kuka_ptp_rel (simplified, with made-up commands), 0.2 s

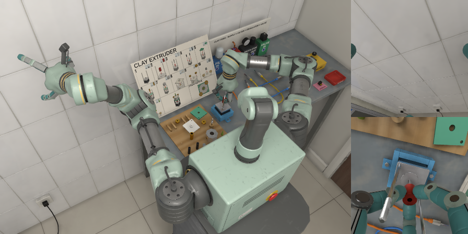R joints 75 59 -84 106 -132 104 -149, 461 -336 111, 0 0 -100, 96 -30 0, 12, tips 0 -14 146, 12 7 145, -13 7 146. L joints 83 -16 34 120 21 -144 101, 572 355 542, 91 24 -35, 25 -97 -2, 142, tips 0 82 147, 71 -41 147, -71 -41 147. Torso joints 449. Base. Camera -254 419 1236, 52 -35 -78, -54 -84 1

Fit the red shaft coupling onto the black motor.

R: PTP_REL {A1 -0.40, A2 -0.11, A3 -0.04, A4 -0.03, A5 -0.13, A6 -0.41, A7 0.29}
R: GRIP(0.0)
